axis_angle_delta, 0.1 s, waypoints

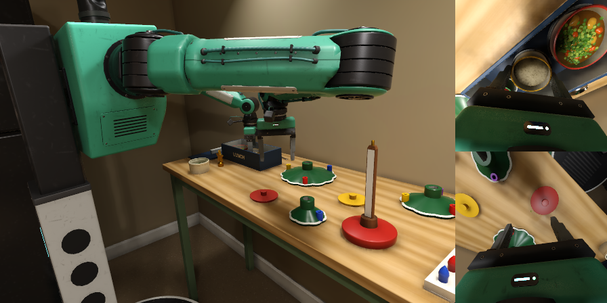R 443 -263 133, 0 1 -100, -66 75 0, 82. L 636 58 49, 0 1 -100, 79 62 0, 82. Base. Camera -183 -828 393, 59 77 -27, 78 -63 -9

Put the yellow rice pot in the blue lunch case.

right position: 0.7 -2.9 0.0; rotation: 0.01 0.01 -1.00 5.0; gripper: 4.4
left position: 0.1 0.1 0.5; rotation: 0.47 -0.88 -0.09 0.4; gripper: 8.7
base: 0.0 0.0 0.0
